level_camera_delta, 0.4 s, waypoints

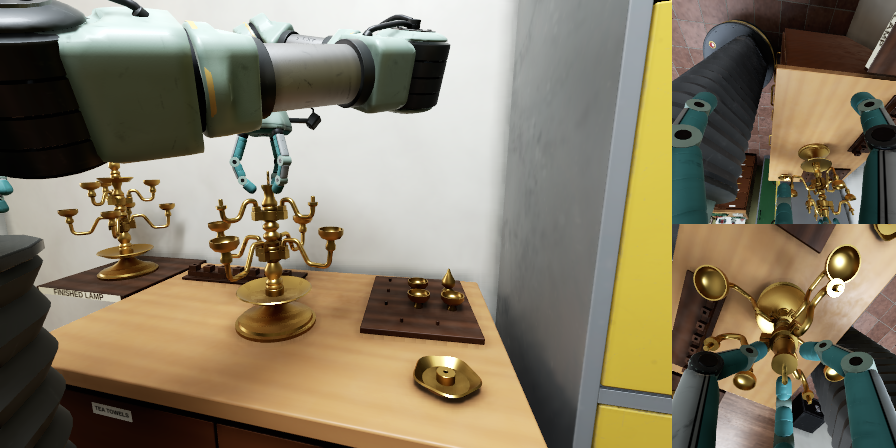R -125 31 586, 0 100 -1, -26 -1 -97, 40, tips 0 -28 147, 24 13 146, -24 14 146. L -597 46 512, 30 95 -5, -33 15 93, 142, tips 0 82 147, 71 -41 147, -71 -41 147. Base. Camera 1198, 0 18 98, 100 2 0

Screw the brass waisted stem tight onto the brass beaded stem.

R500499500500371501500i500500500m500500500 L500500500500500500500 B500500501
